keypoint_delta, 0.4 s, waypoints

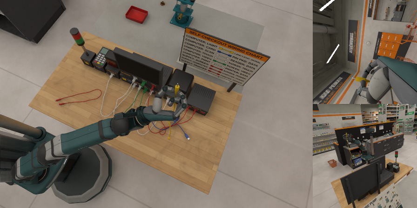R 65 512 236, 45 -58 69, 84 0 -55, 1, tips 18 33 107, 21 54 110, 7 45 63. Base. Camera 2088, 0 94 35, 100 0 0

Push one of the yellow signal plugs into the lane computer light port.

R500499501504500498497500502t502509495i500488492m500500499 B501500500
